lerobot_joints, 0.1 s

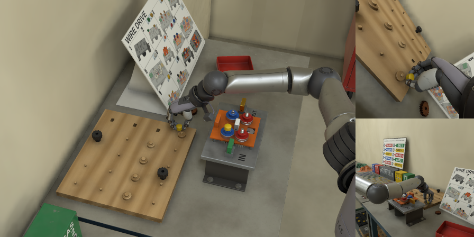R joints 120 106 58 99 -109 -53 18, 414 -507 36, 0 0 -100, 95 -32 0, 11, tips 13 27 104, 20 52 105, 4 51 105, -8 34 50. Torso joints 693. Base. Camera 553 514 1075, -9 -71 -70, -99 12 1
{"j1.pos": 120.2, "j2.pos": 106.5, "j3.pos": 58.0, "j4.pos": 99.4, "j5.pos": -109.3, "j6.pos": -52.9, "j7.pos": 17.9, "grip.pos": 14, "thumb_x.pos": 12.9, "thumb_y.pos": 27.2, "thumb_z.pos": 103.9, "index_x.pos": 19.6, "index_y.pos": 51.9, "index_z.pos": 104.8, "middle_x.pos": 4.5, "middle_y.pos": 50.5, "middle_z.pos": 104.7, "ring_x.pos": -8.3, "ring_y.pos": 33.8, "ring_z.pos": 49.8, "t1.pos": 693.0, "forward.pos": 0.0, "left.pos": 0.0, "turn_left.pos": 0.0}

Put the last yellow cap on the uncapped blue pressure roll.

{"j1.pos": 121.8, "j2.pos": 107.6, "j3.pos": 64.0, "j4.pos": 100.9, "j5.pos": -106.7, "j6.pos": -60.2, "j7.pos": 14.2, "grip.pos": 0, "thumb_x.pos": 14.0, "thumb_y.pos": 38.4, "thumb_z.pos": 100.6, "index_x.pos": 18.6, "index_y.pos": 45.9, "index_z.pos": 102.9, "middle_x.pos": 4.5, "middle_y.pos": 45.1, "middle_z.pos": 102.6, "ring_x.pos": -8.3, "ring_y.pos": 33.8, "ring_z.pos": 48.8, "t1.pos": 693.0, "forward.pos": 0.0, "left.pos": -0.1, "turn_left.pos": 0.0}
